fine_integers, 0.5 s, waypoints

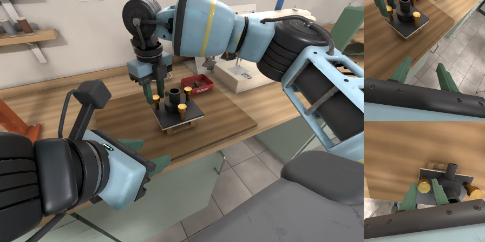R 572 -156 1025, 0 0 -100, 32 -95 0, 33. L 361 -67 1062, 36 -64 -68, -88 -48 -1, 56. Base. Head -29 45. Camera 187 -39 1310, 63 -34 -70, -48 -88 0
57169,-15584,102492,-30990,-5149,24,3288,36074,-6693,106223,22026,-13105,9638,5616,0,0,0,-4976,7792

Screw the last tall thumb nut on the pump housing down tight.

57156,-15571,102426,-23570,-20784,-26,3287,36074,-6684,106192,22027,-13105,9637,5616,4,2,0,-4969,7792
